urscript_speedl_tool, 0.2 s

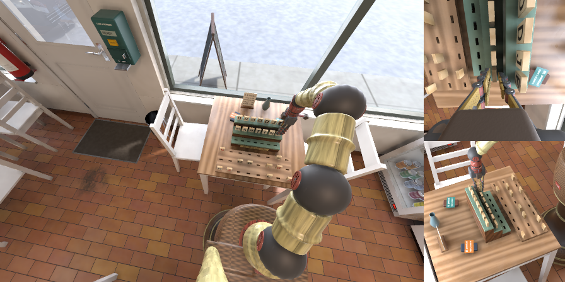R 453 861 581, -1 100 -1, 17 1 99, 19. Base. Camera 1757, 0 86 50, 100 0 0

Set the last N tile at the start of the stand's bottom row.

speedl(in_tool([0.007, -0.006, -0.112, 0.00, 0.00, 0.00]), a=5)
rq_move(218)
set_base([0.000, 0.000, 0.00])
